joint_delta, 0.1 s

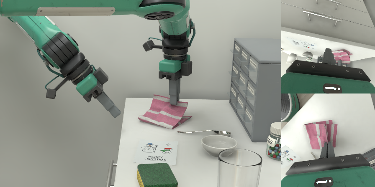R joints 91 29 -111 69 97 -69 111, 732 -228 58, 5 0 -100, 95 31 5, 2. L joints 83 2 -108 98 -141 56 -104, 538 -195 57, 48 -43 -76, 67 74 0, 0. Torso joints 625. Camera -222 -1052 440, 68 68 -28, 71 -70 2

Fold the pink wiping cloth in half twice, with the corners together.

R539517479543518489521498 L507501504505508503498501 T492
